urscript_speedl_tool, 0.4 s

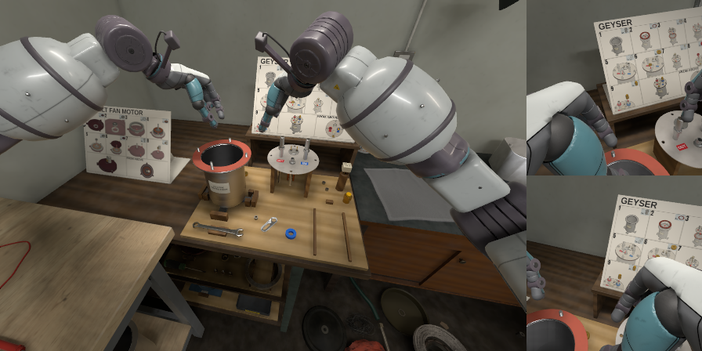R 6 243 534, -43 90 8, 19 1 98, 20, tips 21 30 153, 23 86 154, 8 54 93. L -138 242 558, 42 90 -8, -19 0 -98, 20, tips 22 -30 154, 22 -86 154, 8 -54 93. Base. Head 11 40. Camera 579, 0 64 77, 100 0 0

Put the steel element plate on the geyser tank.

speedl(in_tool([-0.190, 0.106, -0.023, -0.02, 0.00, -0.01]), a=5) # right
rq_move(212) # right
set_thumb([0.000, 0.000, 0.000]) # right
set_index([0.000, 0.000, 0.000]) # right
set_middle([0.000, 0.000, 0.000]) # right
speedl(in_tool([0.134, -0.103, 0.131, 0.00, 0.00, 0.00]), a=5) # left
rq_move(213) # left
set_thumb([0.000, 0.000, 0.000]) # left
set_index([0.000, 0.000, 0.000]) # left
set_middle([0.000, 0.000, 0.000]) # left
set_base([0.000, 0.000, 0.000])
set_head([0.00, 0.00])
